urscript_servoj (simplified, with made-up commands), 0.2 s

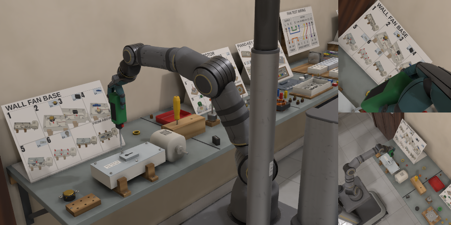R joints -44 19 -45 79 14 50 0, 573 83 271, 1 1 -100, 100 0 1, 36, tips 12 14 104, 19 62 105, 4 63 105. Torso joints 458. Base. Camera -455 760 703, 70 -62 -36, -68 -73 -5
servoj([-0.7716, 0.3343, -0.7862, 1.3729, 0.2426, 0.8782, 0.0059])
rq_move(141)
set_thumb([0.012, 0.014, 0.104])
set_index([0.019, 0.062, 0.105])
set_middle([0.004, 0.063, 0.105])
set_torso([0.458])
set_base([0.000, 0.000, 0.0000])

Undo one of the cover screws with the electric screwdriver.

servoj([-0.7950, 0.3776, -0.7786, 1.3040, 0.2333, 0.9210, 0.0652])
rq_move(188)
set_thumb([0.017, 0.048, 0.093])
set_index([0.017, 0.041, 0.099])
set_middle([0.003, 0.051, 0.102])
